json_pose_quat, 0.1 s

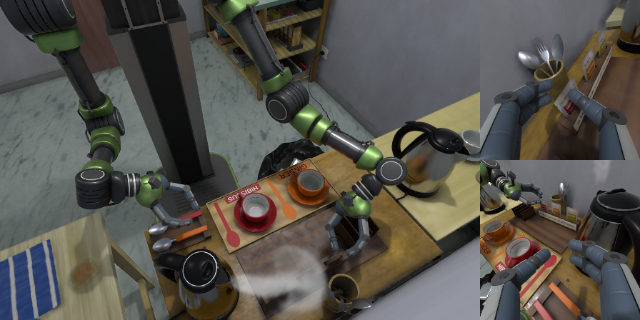R 504 -36 199, 60 64 -47, 73 -68 0, 26, tips 0 -22 146, 12 21 146, -12 21 146. L 700 317 122, 70 -59 -40, -71 -57 -41, 22, tips 0 20 145, 12 -19 146, -12 -18 146. Base. Camera 871 -9 865, -58 18 -80, 33 94 -3
{"right": {"position": [0.504, -0.036, 0.199], "rotation": [0.206, -0.787, -0.340, -0.472], "gripper": 0.026, "thumb": [0.000, -0.022, 0.146], "index": [0.012, 0.021, 0.146], "middle": [-0.012, 0.021, 0.146]}, "left": {"position": [0.700, 0.317, 0.122], "rotation": [0.063, 0.700, -0.460, 0.543], "gripper": 0.022, "thumb": [0.000, 0.020, 0.145], "index": [0.012, -0.019, 0.146], "middle": [-0.012, -0.018, 0.146]}, "base": [0.000, 0.000, 0.000]}

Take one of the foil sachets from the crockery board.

{"right": {"thumb": [0.000, -0.022, 0.145]}, "left": {"position": [0.700, 0.317, 0.120], "rotation": [0.066, 0.700, -0.461, 0.541], "gripper": 0.021, "thumb": [0.000, 0.019, 0.145], "middle": [-0.012, -0.019, 0.146]}}
